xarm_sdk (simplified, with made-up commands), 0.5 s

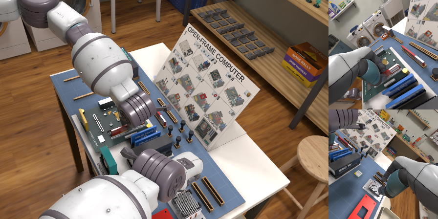R 751 -429 183, 0 0 -100, 95 32 0, 10, tips 21 36 154, 24 79 155, 9 54 93. L 723 -99 77, -1 3 -100, 3 -100 -3, 0, tips 22 -47 153, 32 -69 155, 9 -67 155. Camera 501 -738 926, 33 58 -75, 91 -41 8
right.set_servo_cartesian([750.9, -429.3, 182.8, 179.9, 0.2, 108.4])
right.set_gripper_position(70)
right.move_thumb(21.1, 36.3, 153.6)
right.move_index(23.7, 78.7, 154.5)
right.move_middle(8.7, 54.4, 93.0)
left.set_servo_cartesian([723.5, -99.4, 76.6, -178.2, 0.3, 1.7])
left.set_gripper_position(2)
left.move_thumb(21.6, -47.1, 152.6)
left.move_index(31.5, -68.7, 154.5)
left.move_middle(8.9, -66.9, 154.9)

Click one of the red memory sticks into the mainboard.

right.set_servo_cartesian([751.0, -429.2, 182.8, 179.9, 0.2, 108.4])
right.set_gripper_position(66)
right.move_thumb(20.9, 36.3, 153.7)
right.move_index(23.5, 78.2, 154.7)
right.move_middle(8.6, 54.5, 92.3)
left.set_servo_cartesian([723.6, -99.3, 65.3, -178.5, 0.0, 1.7])
left.set_gripper_position(0)
left.move_thumb(24.6, -81.1, 136.6)
left.move_index(29.2, -49.4, 146.1)
left.move_middle(7.0, -48.4, 144.7)
